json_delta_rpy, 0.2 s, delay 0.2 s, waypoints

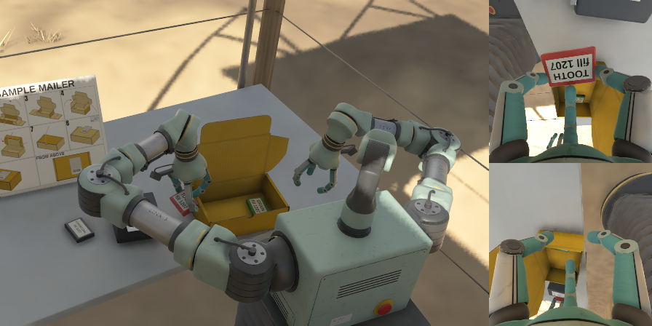R 450 -187 140, 18 14 -97, -87 49 -9, 60, tips 0 -38 147, 33 19 147, -33 19 147. L 483 154 138, 0 -19 -98, 86 50 -9, 48, tips 0 49 146, 30 -30 146, -4 -2 136. Base. Camera -704 685 1291, 69 -39 -62, -40 -91 12

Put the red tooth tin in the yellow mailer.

{"right": {"position": {"x": 0.0, "y": -0.2, "z": 0.3}, "rotation": {"roll": -0.1, "pitch": 0.1, "yaw": 0.1}, "thumb": {"thumb_x": 0.0, "thumb_y": -1.5, "thumb_z": -0.6}, "index": {"index_x": -0.1, "index_y": -0.2, "index_z": 0.3}, "middle": {"middle_x": -0.1, "middle_y": 0.4, "middle_z": 0.1}}, "left": {"position": {"x": 20.6, "y": -72.2, "z": -10.3}, "rotation": {"roll": 0.0, "pitch": 0.1, "yaw": -2.0}, "grip": 0.23, "thumb": {"thumb_x": 0.0, "thumb_y": -33.2, "thumb_z": -9.0}, "index": {"index_x": -18.4, "index_y": 44.8, "index_z": -16.2}, "middle": {"middle_x": -1.1, "middle_y": -4.7, "middle_z": 1.0}}, "base": {"forward": 0.2, "left": 0.1, "turn_left": 0.0}}
